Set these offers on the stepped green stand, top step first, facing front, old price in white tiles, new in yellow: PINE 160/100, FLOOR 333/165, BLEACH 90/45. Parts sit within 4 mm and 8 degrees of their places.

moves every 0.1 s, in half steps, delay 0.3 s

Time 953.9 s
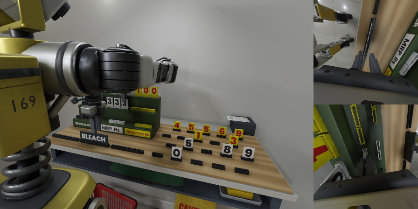C516 R456551456501600504473504404007e510505408 L433574408500600500527500596022e370489425

R500480500
R507470496
R519470489
R542482475
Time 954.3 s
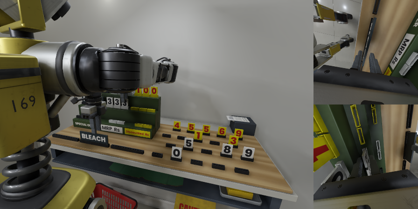C516 R456550456501600504473504404022e510505408 L433574408500600500527500596022e370489425

R568496460e570494461
R587508451497500500500
R594514450
R597520450
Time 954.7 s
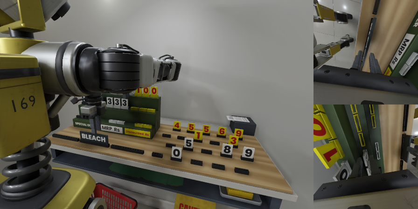C516 R460545453501600504473504404022e515503406 L433574408500600500527500596022e370489425

R598522455
R600522456497500500500
R599524459
R598526460
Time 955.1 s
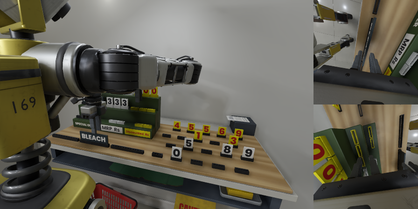C516 R480547443501600503473504404022e532504393 L433574408500600500527500596022e370489425

R599526465498500501500e544496417
R600526466
R602530468497500500500
R601532471
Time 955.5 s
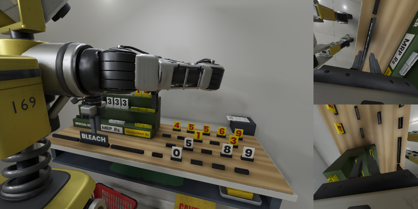C516 R501553434501600502473503404022e545506376 L433574408500600500527500596022e370489425

R601532473
R601534476
R601538479
R593540483498500501500
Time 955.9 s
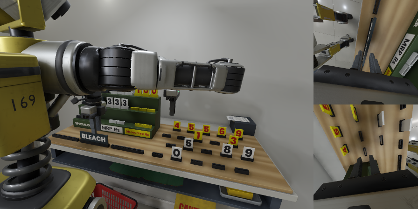C516 R523559427500600501473501404022e551505360 L433574407500600500527500596022e370489425

R582544485
R560540490
R534532497
R513520500
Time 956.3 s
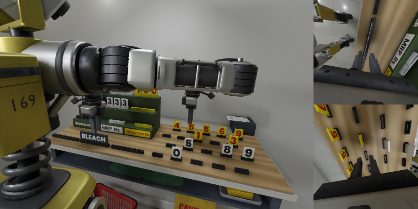C516 R545567422500600501473500404022e553505350 L433574407500600500527500596022e370489425

R503510500499500498500
hold
hold
hold
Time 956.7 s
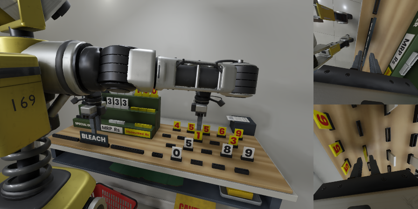C516 R553574421499600500473500404022e553506349 L433574408500600500527500596022e370489425

R500516500
R500532500
R500534500
R500524500
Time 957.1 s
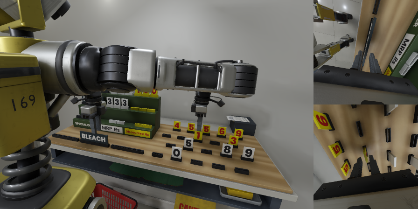C516 R554575421500600500473500404022e553506350 L433574408500600500527500596022e370489425

R500514500
hold
hold
R500498500500500500478
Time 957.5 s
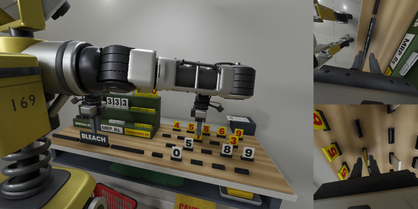C516 R554581421500600500473500404022e553508351 L433574408500600500527500596022e370489425

hold
hold
hold
R500498500
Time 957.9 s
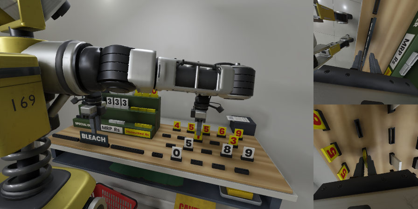C516 R554581421500600500473500404005e553508351 L433574408500600500527500596022e370489425

R500486500
R500466500
R494436502
R484414506502500499500
R464408513
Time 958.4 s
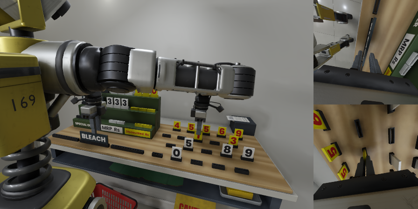C516 R554580421500600500473500404005e553508351 L433574408500600500527500596022e370489425

R445412521
R427424529e496490535
R417436532501500502500e493490543
R408448534e489492552
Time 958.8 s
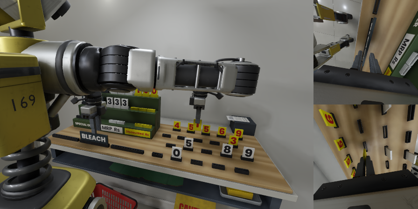C516 R550563422501600501473501404005e553505350 L433574407500600500527500596022e370489425

R404458535
R401466538502500499500
R398472538
R398476538
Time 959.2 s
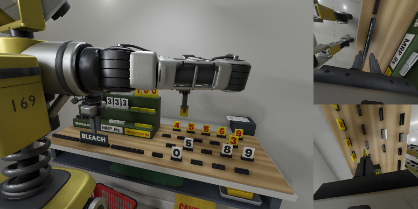C516 R532549429500600501473501404005e552503359 L433574407500600500527500596022e370489425

R398480538
R396484539
R396488539503500500500e448490574
R396494539e444488570
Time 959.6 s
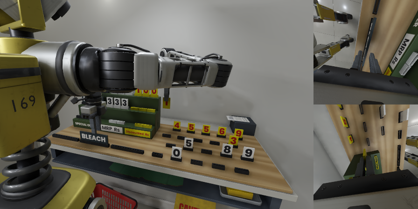C516 R511542437501600502473502404005e546503375 L433574408500600500527500596022e370489425

R398500538
R405508534
R420516530
R448522519503500500500
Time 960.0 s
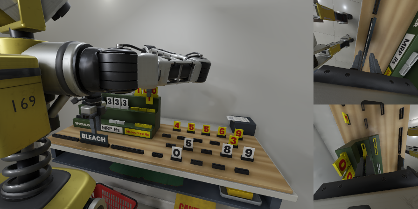C516 R488540445501600503473503404005e534501391 L433574408500600500527500596022e370489425

R475524508
R493514504
R498504501
R500500500
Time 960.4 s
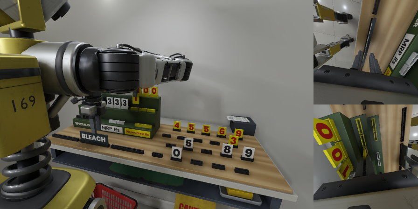C516 R471543451501600503473504404005e522502401 L433574408500600500527500596022e370489425

hold
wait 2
R500506500
R500514500
R500520500
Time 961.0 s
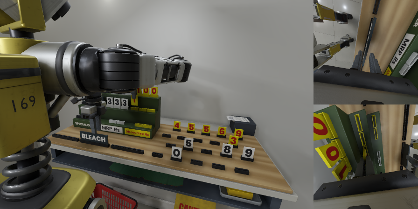C516 R470545452501600504473504404005e522503401 L433574408500600500527500596022e370489425

R500522500
R500522500
R500518500
R500510500
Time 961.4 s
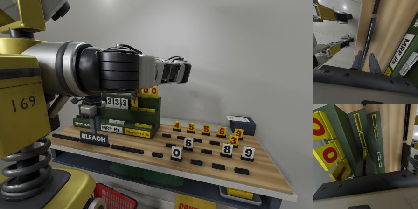C516 R470547452501600504473504404005e522504401 L433574408500600500527500596022e370489425

hold
hold
R500500500500500500517
hold
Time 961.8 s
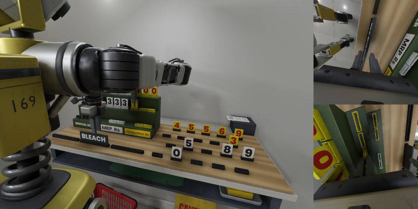C516 R470551452501600504473504404005e522506401 L433574408500600500527500596022e370489425

hold
hold
R500498500
R500484500
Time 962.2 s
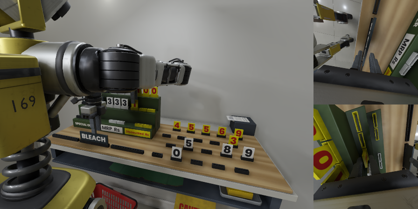C516 R470551452501600504473504404022e522506401 L433574408500600500527500596022e370489425

R502472499
R513470491
R533476480499500498500
R562488465497500497500e550492460
